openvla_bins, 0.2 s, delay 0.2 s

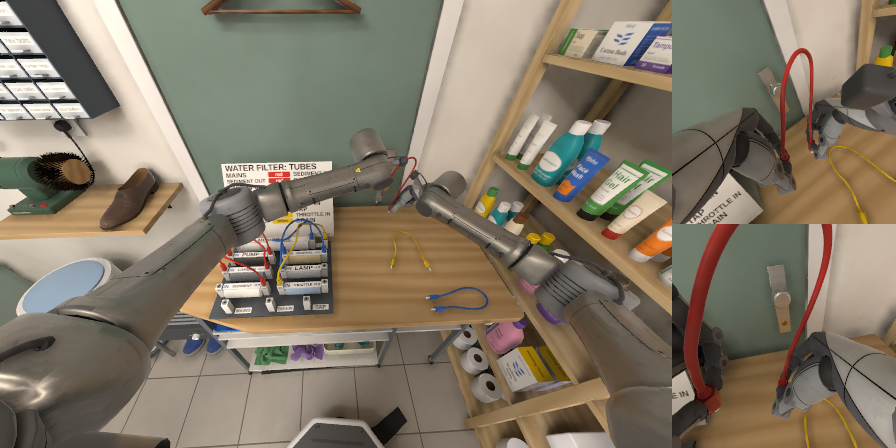R 205 -64 825, -63 50 60, 34 -51 79, 0, tips 18 39 122, 20 63 123, 7 47 71, -11 45 63. L 145 -93 750, 18 78 60, -15 63 -77, 0, tips 18 -39 122, 19 -63 123, 7 -48 68, -11 -47 60. Base. Head 3 43. Camera 1534, 0 -73 -69

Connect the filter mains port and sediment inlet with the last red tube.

98 118 94 130 128 122 0 128 128 128 128 128 128 128 128 128 128 129 127 92 125 102 126 138 132 0 128 128 128 128 128 128 128 128 128 128 128 128 128 128 128 128 128
